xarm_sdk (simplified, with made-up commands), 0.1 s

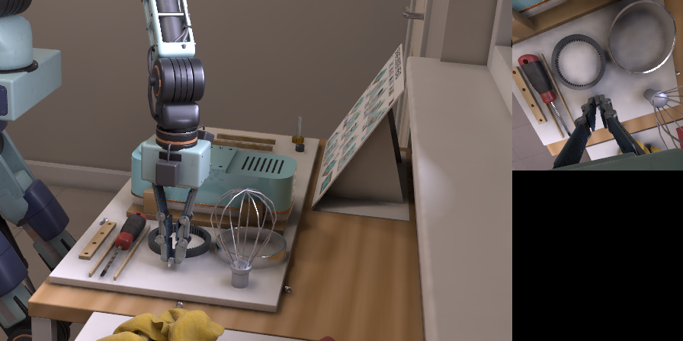R 455 -340 769, 0 1 -100, 99 -11 0, 9. Base. Camera 687 -1519 1366, -8 93 -35, 99 11 6
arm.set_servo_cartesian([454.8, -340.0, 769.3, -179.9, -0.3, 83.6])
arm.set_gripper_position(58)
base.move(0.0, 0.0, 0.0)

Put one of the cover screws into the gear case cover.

arm.set_servo_cartesian([455.8, -325.4, 786.5, -180.0, -6.2, 81.5])
arm.set_gripper_position(0)
base.move(0.0, 0.1, 0.0)
